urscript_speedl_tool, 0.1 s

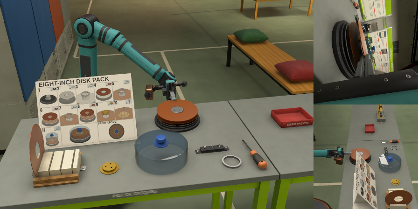R 62 749 1456, 12 6 -99, 1 -100 -6, 1. Base. Camera 814, -2 47 88, 100 3 0

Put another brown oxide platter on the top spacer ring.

speedl(in_tool([0.002, -0.021, 0.004, -0.04, 0.00, -0.01]), a=5)
rq_move(255)
set_base([0.000, 0.000, 0.00])
